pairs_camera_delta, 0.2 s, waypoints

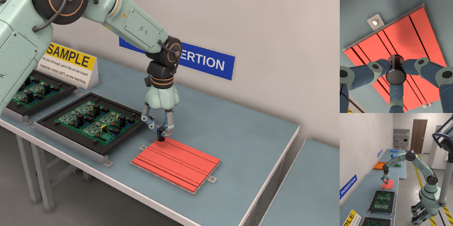R -25 48 1020, -4 84 53, 100 5 -1, 19, tips 0 -17 146, 14 9 146, -17 10 146. Base. Camera 682, 4 -84 -54

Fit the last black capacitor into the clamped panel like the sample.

position x=-50 y=-9 z=+10 rotation rx=+0.0 ry=-0.2 rz=+0.2 grip=-15 thumb thumb_x=+0 thumb_y=+11 thumb_z=-5 index index_x=-14 index_y=-8 index_z=-7 middle middle_x=+13 middle_y=-8 middle_z=-7 | base forward=+0 left=+0 turn_left=+0.0
